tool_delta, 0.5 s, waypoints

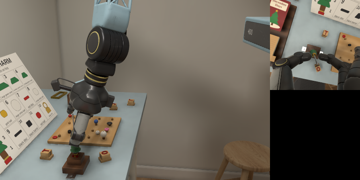R -169 364 686, -37 93 4, -10 -9 99, 20, tips 0 -23 158, 30 123 158, 0 20 160, -30 123 158. Base. Camera 1261, 0 31 95, 100 0 0

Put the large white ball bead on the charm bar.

R492503467500500500501t500500500i500502499m500500500r500501499 B500500500
